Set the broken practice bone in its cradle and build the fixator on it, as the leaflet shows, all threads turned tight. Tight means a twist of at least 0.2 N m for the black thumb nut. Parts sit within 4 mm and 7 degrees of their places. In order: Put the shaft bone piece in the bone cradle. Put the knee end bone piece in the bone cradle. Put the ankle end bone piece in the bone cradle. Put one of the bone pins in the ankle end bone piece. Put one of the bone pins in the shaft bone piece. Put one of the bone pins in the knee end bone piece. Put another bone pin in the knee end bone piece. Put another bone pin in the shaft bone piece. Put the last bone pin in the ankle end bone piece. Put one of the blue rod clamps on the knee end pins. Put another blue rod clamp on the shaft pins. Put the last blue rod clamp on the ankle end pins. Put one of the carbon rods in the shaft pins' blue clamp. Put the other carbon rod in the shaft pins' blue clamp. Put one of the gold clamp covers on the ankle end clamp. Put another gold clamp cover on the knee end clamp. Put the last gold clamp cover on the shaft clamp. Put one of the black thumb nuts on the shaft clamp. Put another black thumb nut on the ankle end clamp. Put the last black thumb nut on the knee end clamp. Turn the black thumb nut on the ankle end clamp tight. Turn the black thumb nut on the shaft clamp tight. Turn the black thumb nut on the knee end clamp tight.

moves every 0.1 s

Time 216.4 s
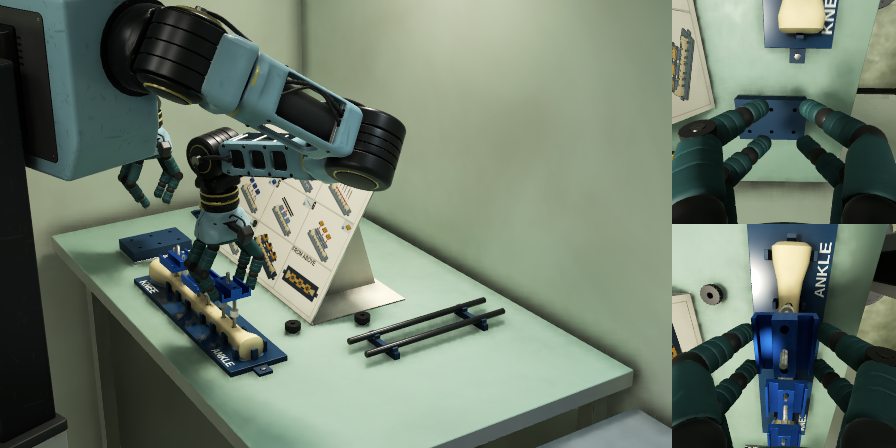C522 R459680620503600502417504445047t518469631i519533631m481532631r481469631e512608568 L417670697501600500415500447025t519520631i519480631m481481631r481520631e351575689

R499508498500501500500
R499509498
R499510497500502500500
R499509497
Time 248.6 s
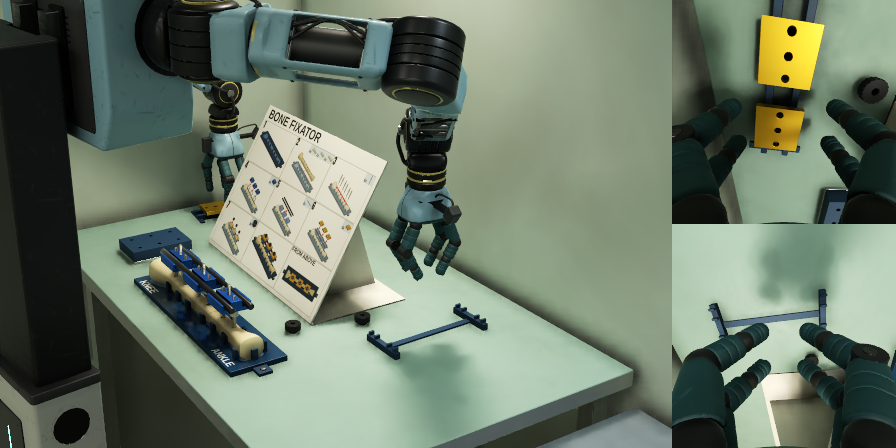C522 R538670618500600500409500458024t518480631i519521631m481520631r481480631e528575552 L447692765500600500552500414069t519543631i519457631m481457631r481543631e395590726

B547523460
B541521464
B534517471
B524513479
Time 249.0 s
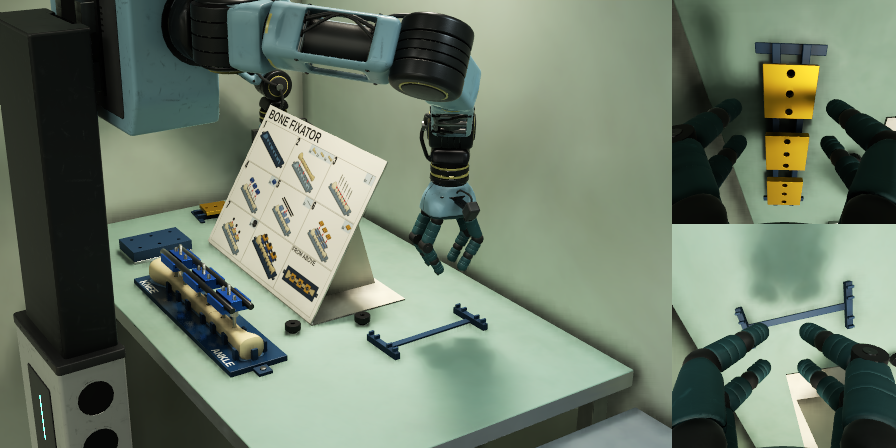C522 R547671623500600500406500467024t518480631i519521631m481520631r481480631e531575557 L471692778499600500543500410069t519543631i519457631m481457631r481543631e416590745

B514507488
hold
hold
hold
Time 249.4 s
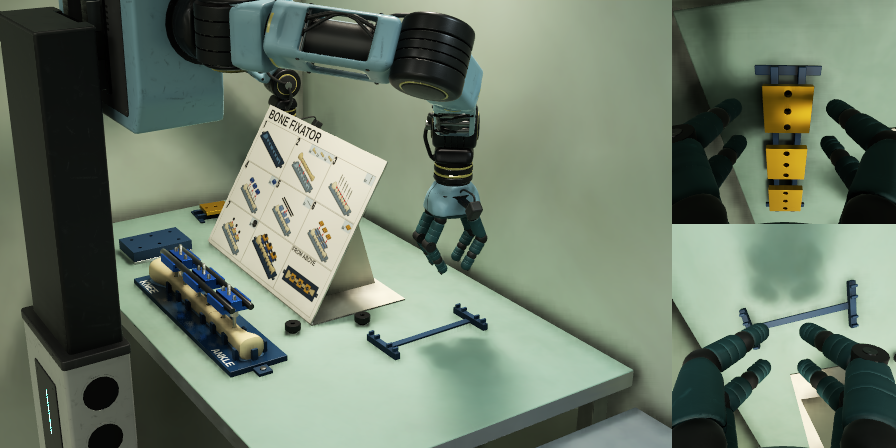C522 R547670622500600501405500468024t518480631i519521631m481520631r481480631e531575558 L473691779500600500542500409069t519543631i519457631m481457631r481543631e420590749

hold
hold
hold
hold
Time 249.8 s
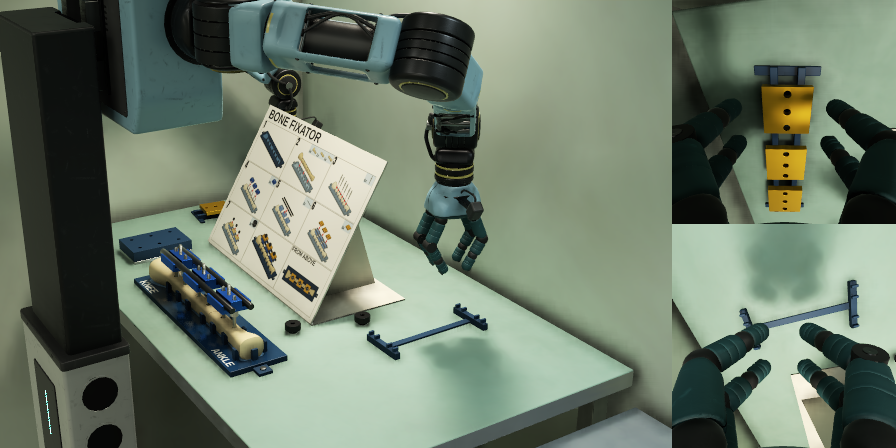C522 R548671623500600500405500468024t518480631i519521631m481520631r481480631e531575559 L474692779499600500542500409069t519543631i519457631m481457631r481543631e420590748

hold
hold
L499503496
L500509496
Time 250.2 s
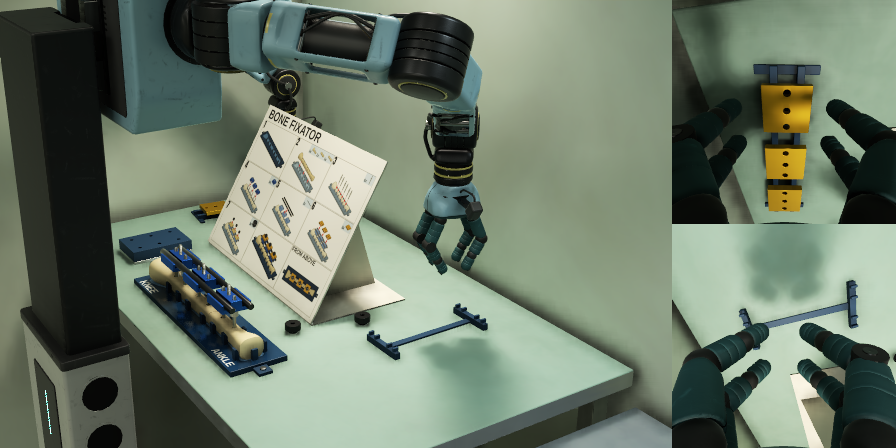C522 R548670622500600501405500468024t518480631i519521631m481520631r481480631e531575559 L473692778500600500542500409069t519543631i519457631m481457631r481543631e420590748

L500514496
L500515497
L499515498
L499513499
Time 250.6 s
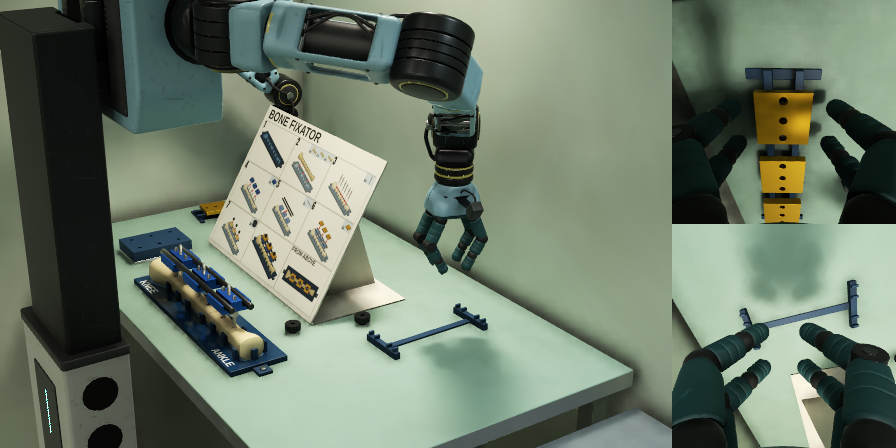C522 R548671622500600501405500468024t518480631i519521631m481520631r481480631e531575559 L474697778500600500542500409069t519543631i519457631m481457631r481543631e423594747

L498510499
L499506499
L499503499
hold
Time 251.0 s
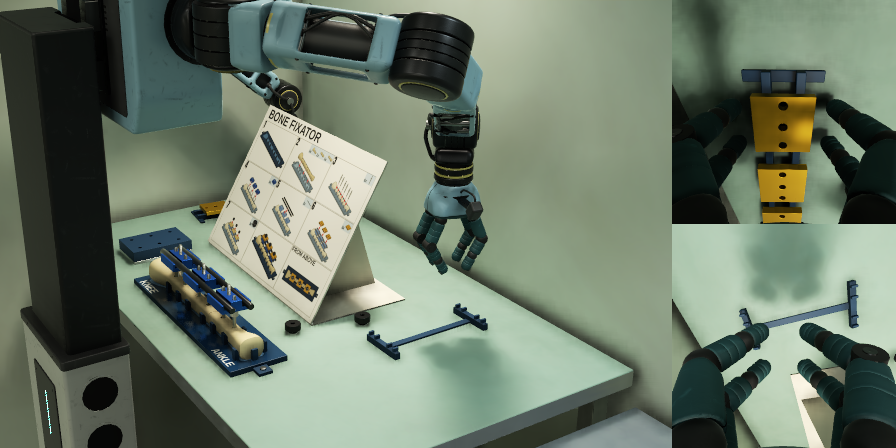C522 R548671622500600501405500468024t518480631i519521631m481520631r481480631e531575559 L474700778500600500542500409069t519543631i519457631m481457631r481543631e424596745

hold
hold
L499499499
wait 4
Lt500488500i500512500m500512500r500488500
hold
Lt500489500i500511500m500511500r500489500
Lt500494500i500510499m500510499r500490499
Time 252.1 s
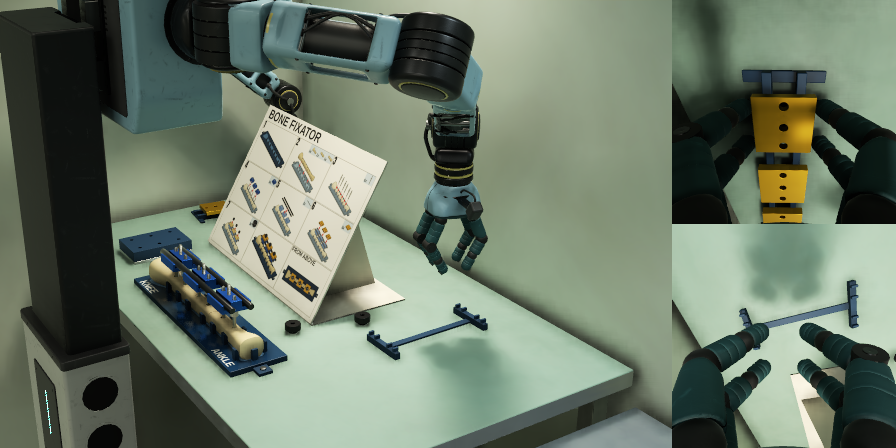C522 R548671622500600501405500468024t518480631i519521631m481520631r481480631e531575559 L474700778500600500542500409050t519532631i519467631m481467631r481533631e424596745

Lt500486497i500522495m500521495r500479495
Lt500479494i500532490m500531490r500469490
L499495499t500482495i500528492m500527492r500473492
L499490499t500485496i500524493m500523493r500478493
L500478497500501499500t500488497i500521495m500520495r500481495
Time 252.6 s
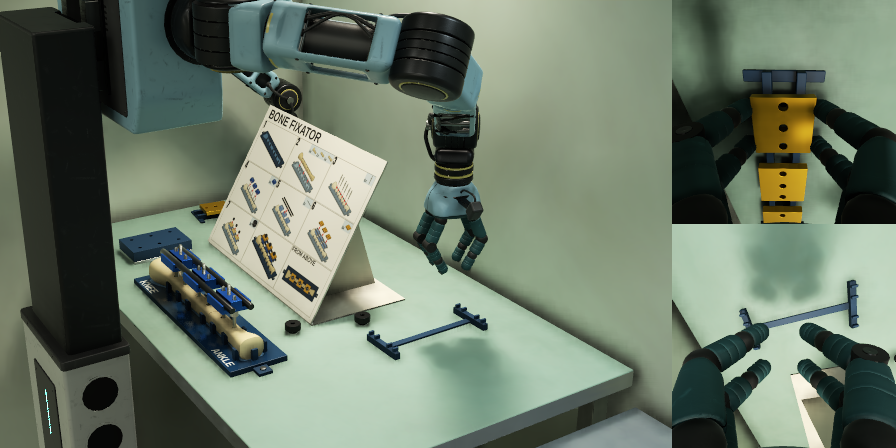C522 R548671622500600501405500468024t518480631i519521631m481520631r481480631e531575559 L474699778500600500542500409046t519530630i519468631m481468631r481531631e423595746

L503464493t500490498i500518496m500518496r500484496
L509451487500503500500i500517496m500516496r500485496
L517444477500506500500t500490499r500485497
L524443468500508500500t500490498
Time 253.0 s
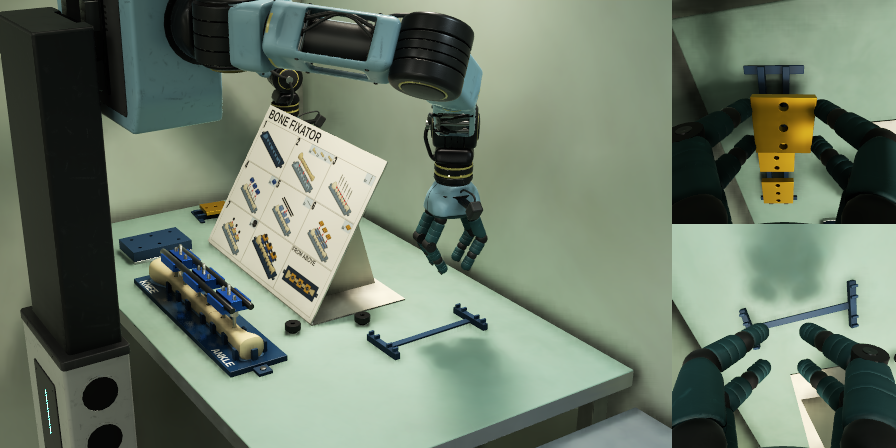C522 R548670622500600500405500468024t518480631i519521631m481520631r481480631e531575559 L476685775500600501539500408047t519531631i519468631m481468631r481531631e418586750

L528443462500509500500
L529444459499510501500
L529445457499511501500e509474500
L528446455499512501500
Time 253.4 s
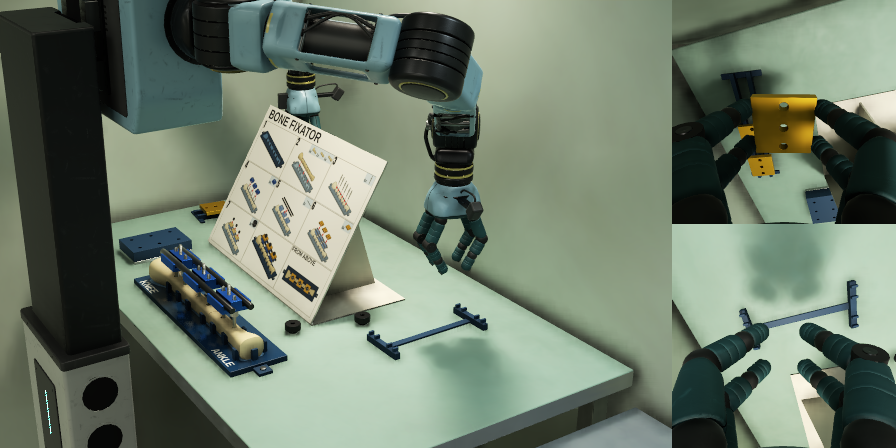C522 R548671622500600501405500468024t518480631i519521631m481520631r481480631e531575559 L486667762500600501529500404047t519531631i519468631m481468631r481531631e418577751

L526446453500512500500t500489498i500518496m500517496r500483496
L523447452500513500500
L521447451500513500500
L519448449499513501500
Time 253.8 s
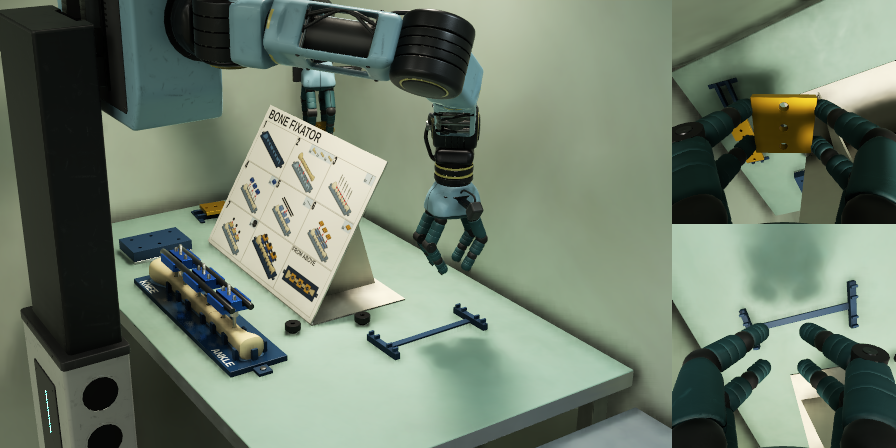C522 R548671622500600500405500468024t518480631i519521631m481520631r481480631e531574559 L494649746501600501515501401047t519531631i519468631m481468631r481531631e421569751

L517449447499514501500
L514450445499514500500
L510451443499515500500e519479491
L506453441499516500500e520477489
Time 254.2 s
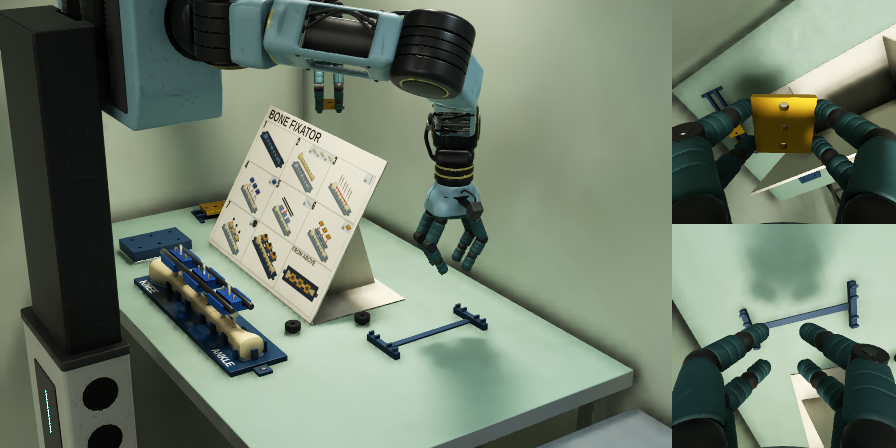C522 R548671622500600500405500468024t518480631i519521631m481520631r481480631e531574559 L500633729501600501499501400047t519531631i519468631m481468631r481531631e426563749

L502455439500516501500
L496458437500517501500
L491461436499517501500
L485465435499518500500
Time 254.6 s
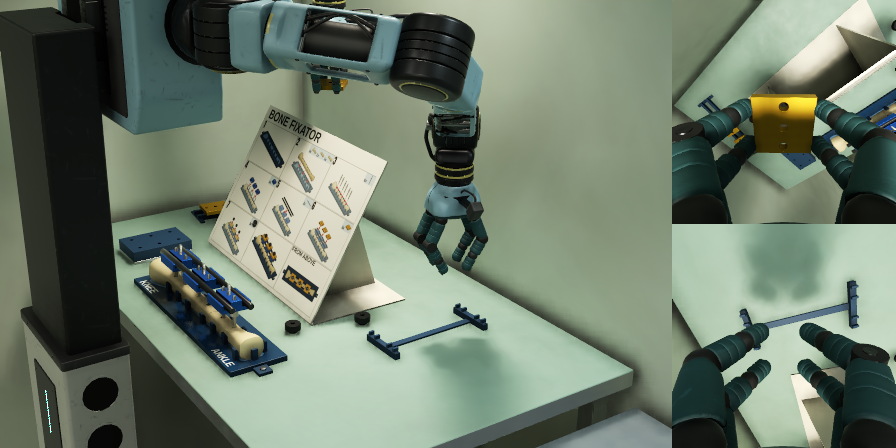C522 R548671622500600501405500468024t518480631i519521631m481520631r481480631e531575559 L499618708500600501480501402047t519531631i519468631m481468631r481531631e432556745

L479469435499518500500
L473474435499518500500
L468479436499517501500e516483485
L463484436499517501500
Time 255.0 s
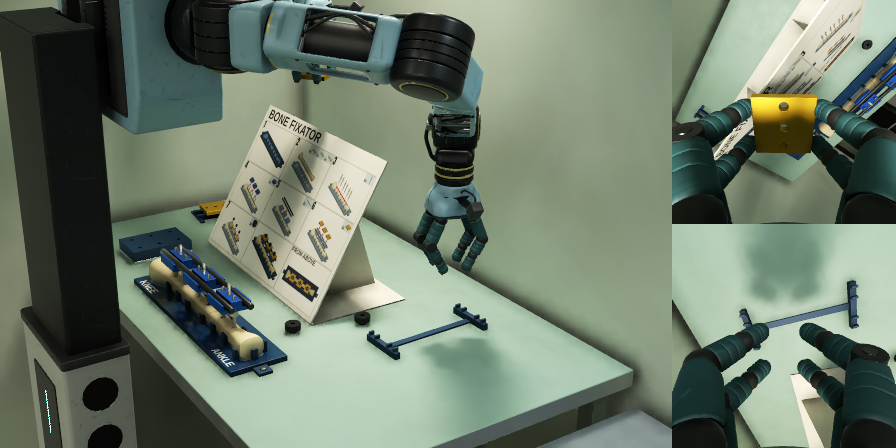C522 R548671622500600501405500468024t518480631i519521631m481520631r481480631e531575559 L492609687501600501460501408047t519531631i519468631m481468631r481531631e437550741

L458489438499517501500
L454495440499517501500
L451503444499516501500
L454518451499514501500e523496480
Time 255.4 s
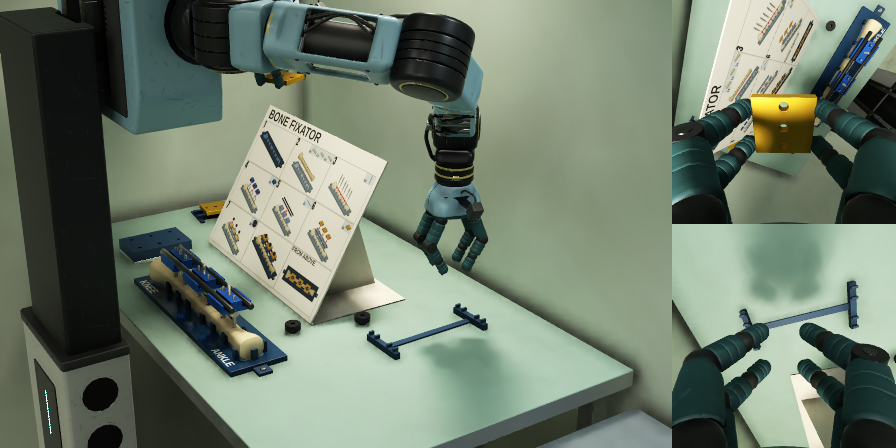C522 R548671622500600501405500468024t518480631i519521631m481520631r481480631e531575559 L478607667501600501444501417047t519531631i519468631m481468631r481531631e443545735

L462537461499511501500e525504481
L473554474499507501500e525513485
L484565486
L492571495
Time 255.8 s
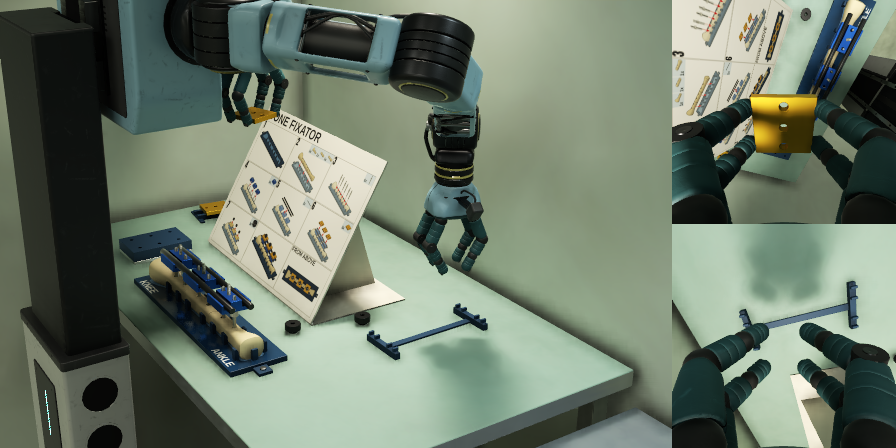C522 R548671622500600501405500468024t518480631i519521631m481520631r481480631e531575559 L468622657500600501436501423047t519531631i519468631m481468631r481531631e452548728

L496573499499501500500
L497574500
L497574499
L497573499
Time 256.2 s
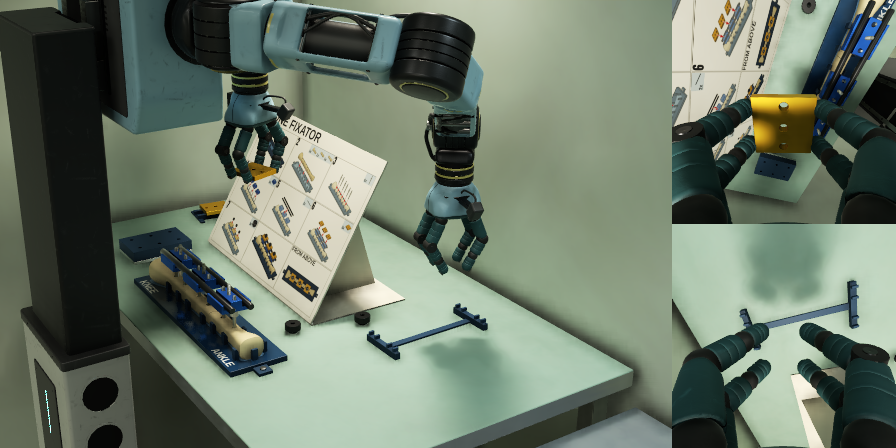C522 R548671622500600501405500468024t518480631i519521631m481520631r481480631e531575559 L468647657500600501435500424047t519531631i519468631m481468631r481531631e459560725

L497571499
L498564500
L498554500
L498539501
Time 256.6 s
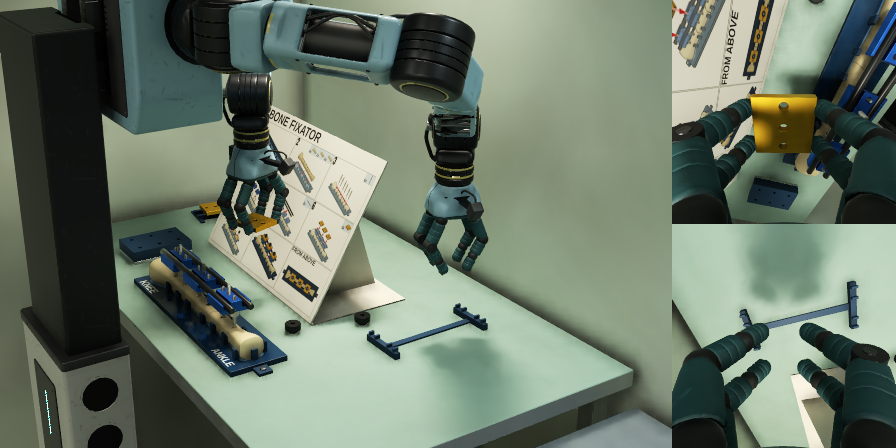C522 R548671622500600501405500468024t518480631i519521631m481520631r481480631e531575559 L467668656500600501435500424047t519531631i519468631m481468631r481531631e463573721

L498522500
hold
hold
hold
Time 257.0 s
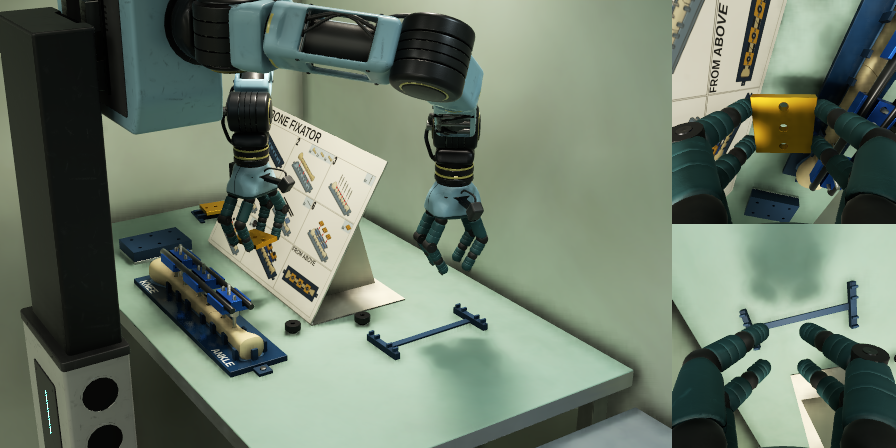C522 R548671622500600501405500468024t518480631i519521631m481520631r481480631e531575559 L467674656500600500435500424047t519531631i519468631m481468631r481531631e463577720

hold
hold
hold
L498500501
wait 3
B499500499
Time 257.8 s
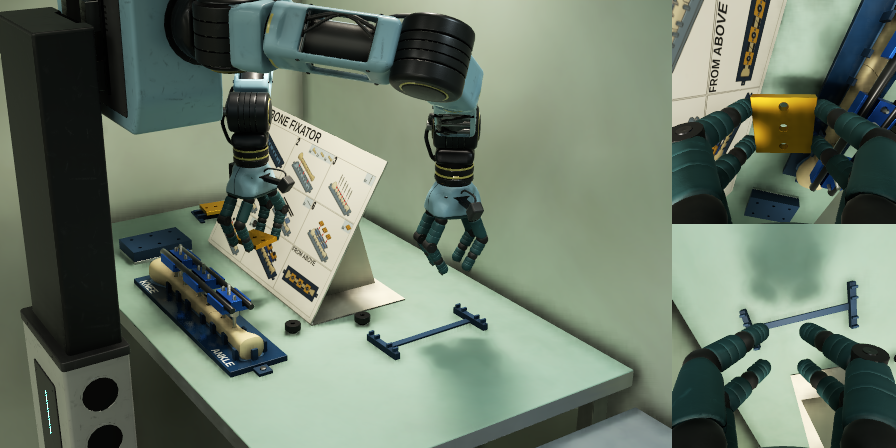C522 R548671622500600501405500468024t518480631i519521631m481520631r481480631e531575559 L467674657500600500435500424047t519531631i519468631m481468631r481531631e463577720

B495499491
B486497475
L498499499 B476496457
B467495442
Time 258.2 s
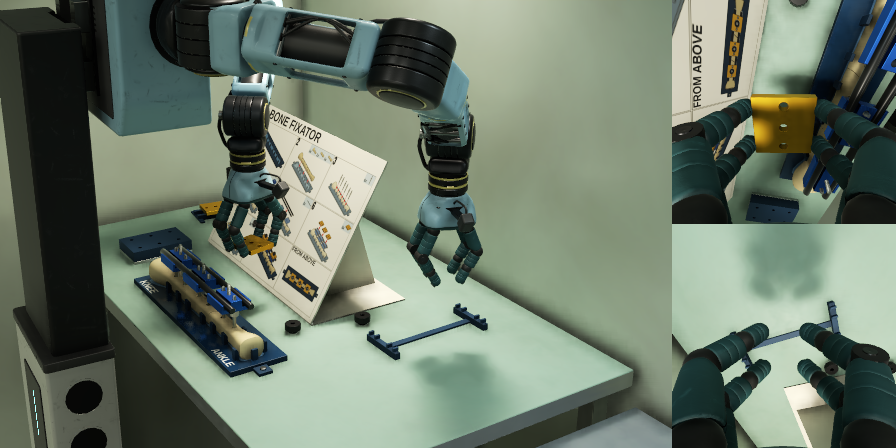C522 R543671608500600500403500476024t518480631i519521631m481520631r481480631e523575548 L465674649500600500429500430047t519531631i519468631m481468631r481531631e465577713

B462495434
B461494431
B464495435
B469495445
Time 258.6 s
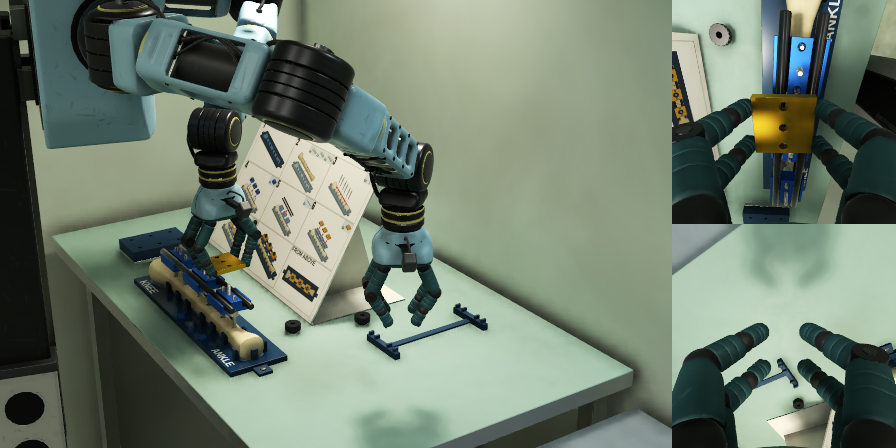C522 R523670573500600501400500495024t518480631i519521631m481520631r481480631e494575520 L455674629501600501417501445047t519531631i519468631m481468631r481531631e469577694

B477497459
B487498477
hold
hold
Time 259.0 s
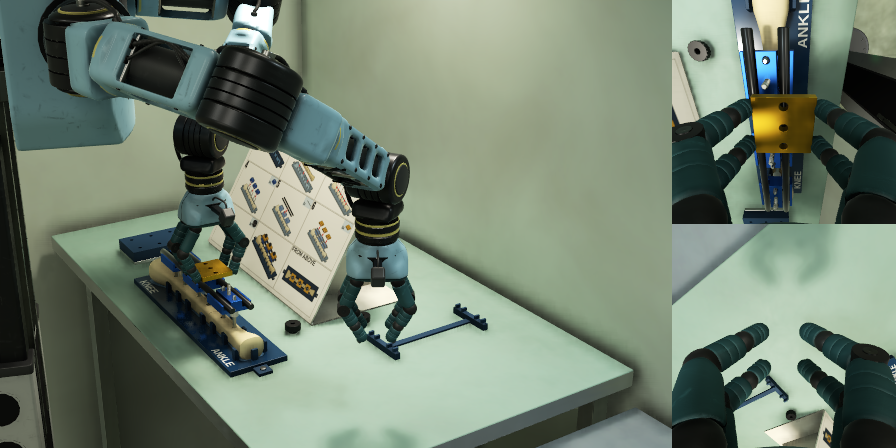C522 R517670565500600501400500501024t518480631i519521631m481520631r481480631e481575511 L452674624501600500414501450047t519531631i519468631m481468631r481531631e469577686

hold
hold
hold
hold
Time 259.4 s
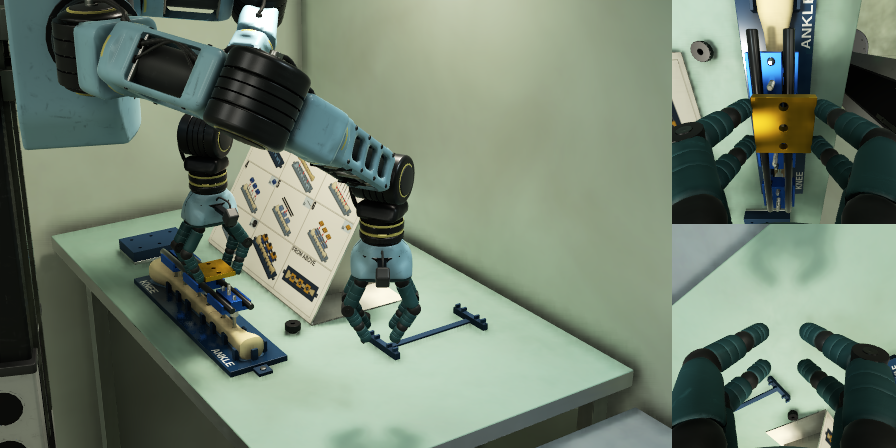C522 R517671565500600501400500501024t518480631i519521631m481520631r481480631e481575511 L453674624500600500414500449047t519531631i519468631m481468631r481531631e469577686

hold
hold
hold
hold
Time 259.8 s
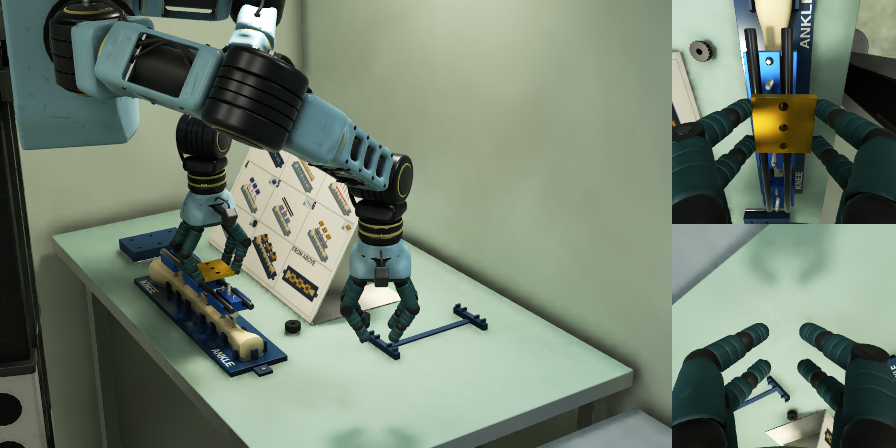C522 R517671565500600501400500501024t518480631i519521631m481520631r481480631e481575511 L453674624500600500414500450047t519531631i519468631m481468631r481531631e469577686

hold
hold
L503500497
L509501493500499500500
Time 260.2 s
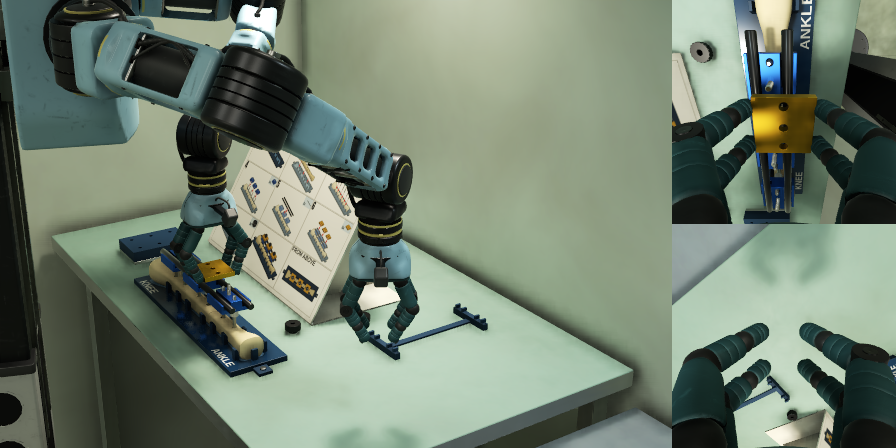C522 R517671565500600501400500501024t518480631i519521631m481520631r481480631e481575511 L453674624500600500414500450047t519531631i519468631m481468631r481531631e469577685

L514502490
L515502490
L512502491500499499500
L509502494
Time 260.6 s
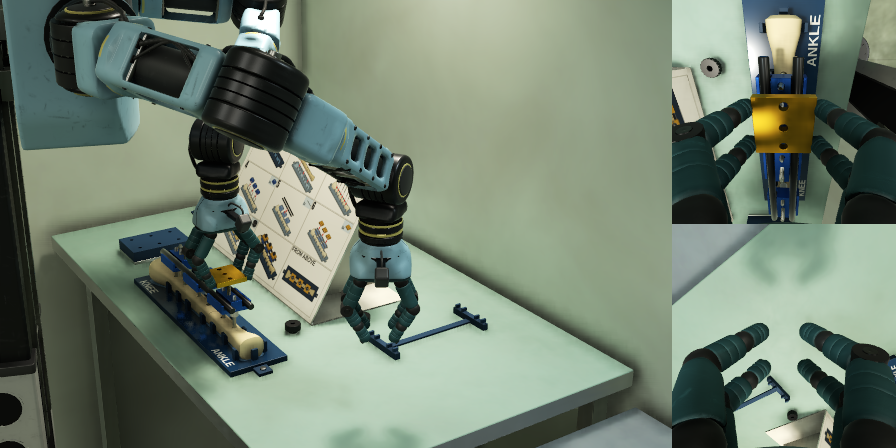C522 R517671565500600501400500501024t518480631i519521631m481520631r481480631e481575511 L458675620500600501414501448047t519531631i519468631m481468631r481531631e470578683

L504503496
L501503499
L500503500
L499503501
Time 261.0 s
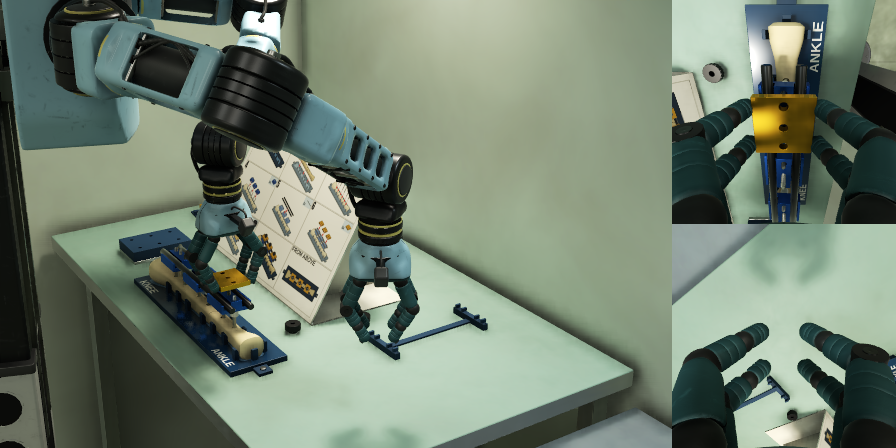C522 R517671565500600501400500501024t518480631i519521631m481520631r481480631e481575511 L459676620501600501414501448047t519531631i519468631m481468631r481531631e470579682

L499503501
L499503501
L499503501
L498503501
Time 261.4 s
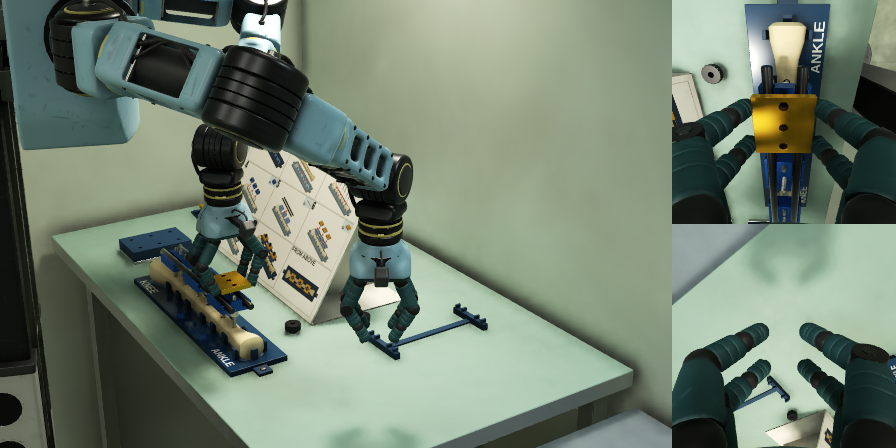C522 R517671565500600501400500501024t518480631i519521631m481520631r481480631e481575511 L459678620501600501414501448047t519531631i519468631m481468631r481531631e470580682

hold
hold
hold
L499502500
L499504500
